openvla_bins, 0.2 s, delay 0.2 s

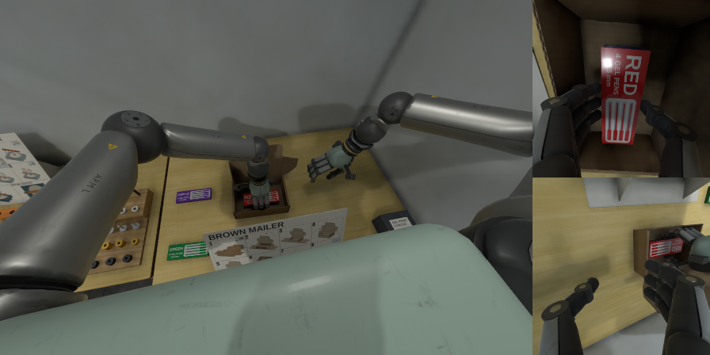R 210 -9 680, -37 54 75, -92 -9 -39, 66, tips 0 -43 145, 23 42 147, 0 42 147, -23 42 147. L -26 86 777, 0 53 85, -14 -84 53, 54, tips 0 36 145, 23 -36 146, 0 -36 146, -23 -36 146. Base. Head -12 58. Camera 1536, 0 -53 -85

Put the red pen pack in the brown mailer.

128 128 128 128 128 128 134 128 128 128 128 128 128 128 128 128 128 128 128 128 128 128 128 128 128 124 128 131 128 128 127 128 128 127 128 128 127 128 128 128 128 128 128
